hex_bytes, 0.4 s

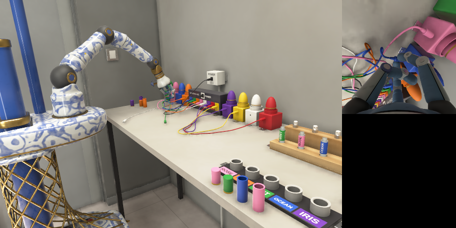R -21 304 1566, 38 90 19, 81 -43 41, 16, tips 0 29 102, 9 -1 143, -11 -1 144. Base. Camera 360, -2 26 97, 100 7 0

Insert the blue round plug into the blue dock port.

80D8B286D8548167D5DDC800800800800800800800800800800800800
